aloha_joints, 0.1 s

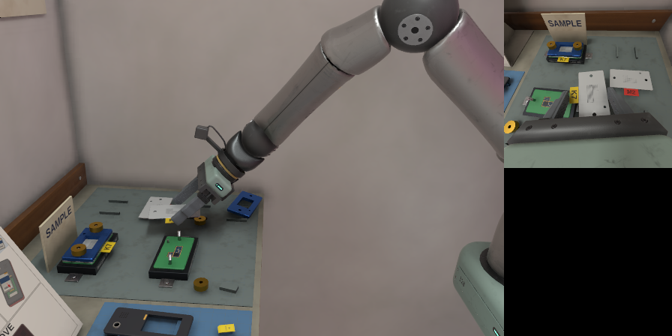R joints -8 43 -34 105 110 38 64, 689 -126 925, 72 13 -68, 18 -98 0, 73. Torso joints 515. Base. Camera 523 627 1337, 2 -92 -38, -100 -4 4
[-0.136, 0.755, -0.590, 1.826, 1.919, 0.671, 1.114, 0.66, 0.515, 0.000, 0.000, 0.000]

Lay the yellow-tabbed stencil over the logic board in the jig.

[-0.050, 0.765, -0.572, 1.795, 1.741, 0.880, 1.029, 0.57, 0.515, 0.000, 0.000, 0.000]
